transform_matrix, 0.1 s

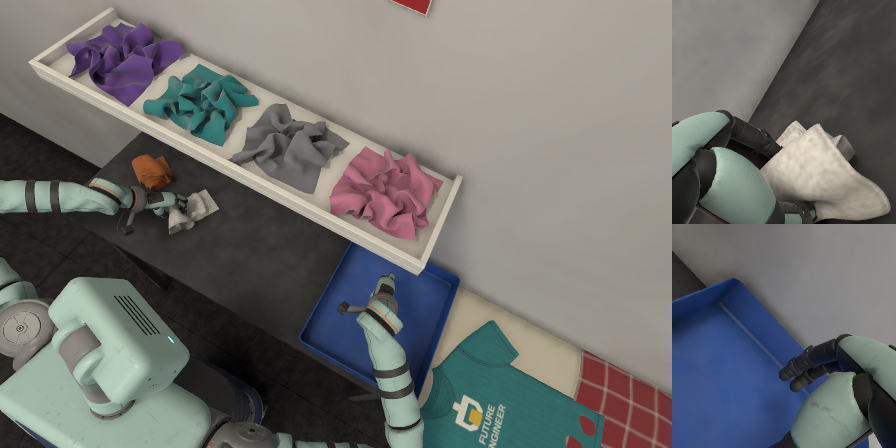R 556 -337 906, 9 0 -100, 100 -1 9, 68, tips 12 -1 105, 18 79 105, 3 79 105. L 515 262 838, 11 -7 -99, -85 52 -13, 22, tips 13 -22 104, 18 -56 105, 4 -57 105. Base. Camera 238 -266 1776, 45 11 -89, 45 -89 12
right matrix: 0.005 0.996 0.089 0.556 1.000 -0.005 0.004 -0.337 0.004 0.089 -0.996 0.906; gripper: 0.068; thumb: 0.012 -0.001 0.105; index: 0.018 0.079 0.105; middle: 0.003 0.079 0.105
left matrix: -0.521 -0.847 0.110 0.515 -0.854 0.516 -0.073 0.262 0.005 -0.132 -0.991 0.838; gripper: 0.022; thumb: 0.013 -0.022 0.104; index: 0.018 -0.056 0.105; middle: 0.004 -0.057 0.105
base: 0.000 0.000 0.000

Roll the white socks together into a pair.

right matrix: 0.005 0.996 0.089 0.556 1.000 -0.005 0.004 -0.337 0.005 0.089 -0.996 0.905; index: 0.018 0.080 0.105; middle: 0.003 0.080 0.105
left matrix: -0.505 -0.863 0.009 0.518 -0.863 0.505 -0.005 0.260 0.000 -0.010 -1.000 0.840; gripper: 0.007; thumb: 0.013 -0.026 0.103; index: 0.018 -0.054 0.105; middle: 0.004 -0.056 0.105
